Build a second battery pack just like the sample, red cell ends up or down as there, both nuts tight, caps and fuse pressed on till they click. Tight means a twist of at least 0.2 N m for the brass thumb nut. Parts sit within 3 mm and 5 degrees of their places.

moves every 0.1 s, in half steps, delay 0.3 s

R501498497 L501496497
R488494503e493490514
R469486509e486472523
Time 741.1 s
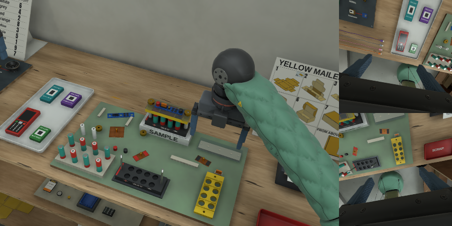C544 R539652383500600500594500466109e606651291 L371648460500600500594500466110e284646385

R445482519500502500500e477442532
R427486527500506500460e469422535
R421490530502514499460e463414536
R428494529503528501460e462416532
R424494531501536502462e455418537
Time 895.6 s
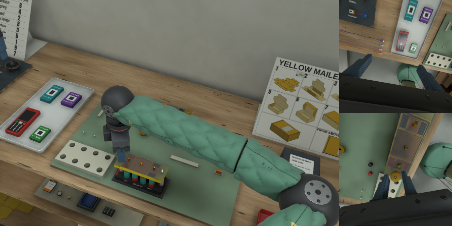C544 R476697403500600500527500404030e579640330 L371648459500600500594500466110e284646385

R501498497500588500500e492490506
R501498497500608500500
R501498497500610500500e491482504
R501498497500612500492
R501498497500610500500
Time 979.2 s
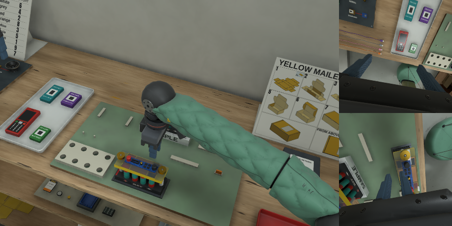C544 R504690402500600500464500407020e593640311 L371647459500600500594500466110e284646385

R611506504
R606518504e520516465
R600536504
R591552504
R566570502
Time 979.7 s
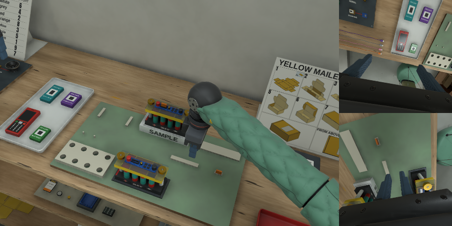C544 R534691404499600500463499407020e602645297 L371647459500600500594500466110e284646385

R542576501
R519566498
R507544497
R501520497
hold
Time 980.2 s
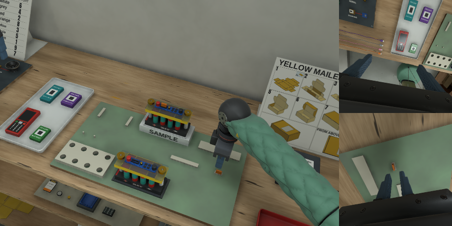C544 R554707405499600499463499407020e606652289 L371648459500600500594500466110e284646385

R499498498
hold
hold
hold
hold
R499498498
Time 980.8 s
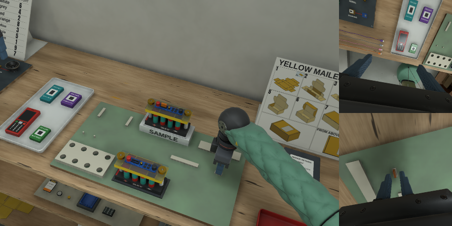C544 R555713405500600500463500407020e607655289 L371648459500600500594500466110e284646385

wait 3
R502506499
R500514500e495502513
R500516500e495502513
R502510499e495506513
R502506499e495510513
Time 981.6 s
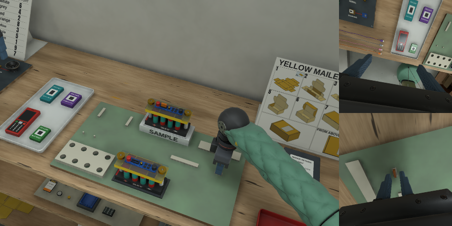C544 R555714405500600500463500407020e607655289 L371648459500600500594500466110e284646385

hold
hold
R501498497502498499479
hold
R501498497500500500500
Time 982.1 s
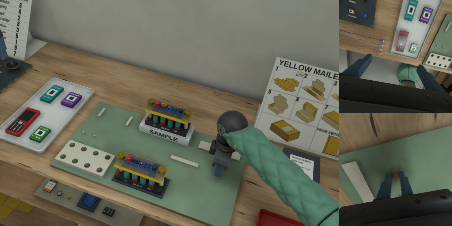C544 R555717406500600500463500407020e606655290 L371648460500600500594500466110e284647385

hold
hold
hold
R499476498
R497450497
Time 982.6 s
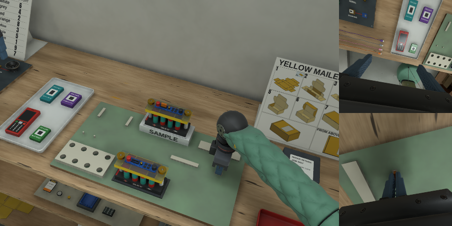C544 R555717406500600500464500407003e606655290 L371648459500600500594500466110e284647385

R488424497
R475410493
R453408492
R435420491e480462535
R417436490
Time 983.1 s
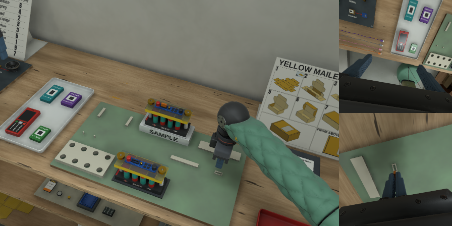C544 R553705406500600500463500407003e606652290 L371648459500600500594500466110e284647385

R408452490
R398470486
R396482486
R396490486e467488556
R391496486e463488560
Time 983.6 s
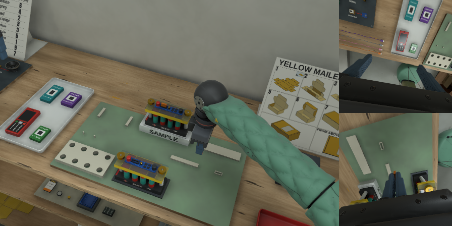C544 R532688404500600500463500407003e602643296 L371648459500600500594500466110e284646385

R396498486e461492561
R397502488e461496561
R401504488
R411510486
R440516491
